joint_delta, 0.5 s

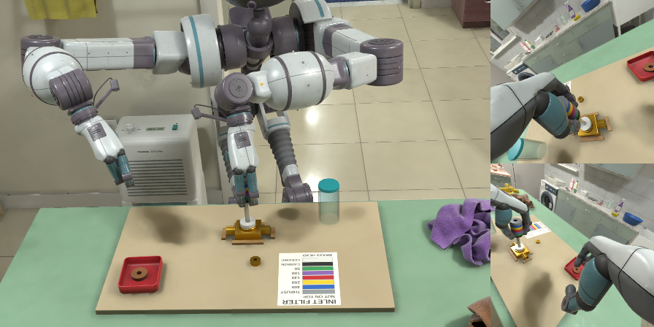R joints 1 105 47 98 110 -59 12, 734 -469 201, -3 23 -97, 98 18 1, 30, tips 24 24 133, 25 93 135, 8 54 93. L joints 137 9 -88 87 63 -89 80, 804 -194 142, 1 1 -100, -100 -3 -1, 29, tips 22 -34 153, 34 -82 155, 9 -84 154. Torso joints 273. Camera 2145 -396 1103, -83 13 -54, 20 98 -8

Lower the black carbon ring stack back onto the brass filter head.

R502500501500500498500501t500500500i500500500m500500499 L503501493502502506504486t501486496i498505499m501508497 T498
